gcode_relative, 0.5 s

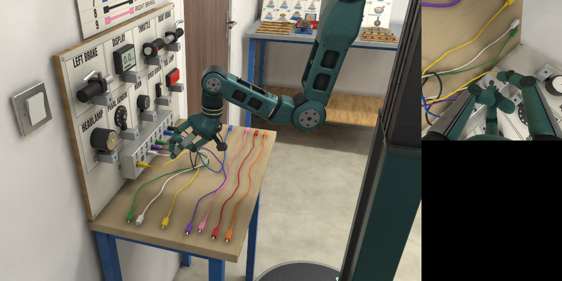R 475 114 942, 62 31 -72, 63 35 69, 29, tips 0 29 107, 17 10 152, -17 10 153. Base. Camera 116 970 1511, 25 -83 -50, -96 -29 0

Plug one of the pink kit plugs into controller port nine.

G91 G1 X-57.7 Y57.8 Z-2.5 A-0.3 B0.0 C19.2 S29.3
